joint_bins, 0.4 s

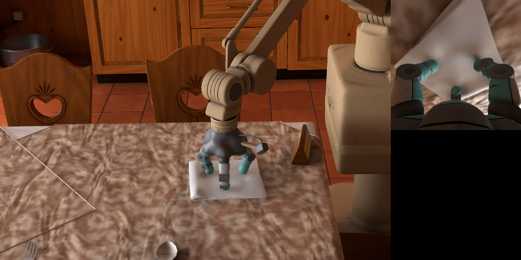R joints -51 62 121 0 90 22, 481 548 791, 0 0 -100, 88 48 0, 70, tips 0 -45 120, 40 23 120, -39 23 120. Torso joints 12. Camera 424 1849 1603, 8 -88 -47, -100 -7 -5

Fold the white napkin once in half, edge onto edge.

127 121 121 128 128 172 68 128 139 124 113 119 123 141 120 123 128
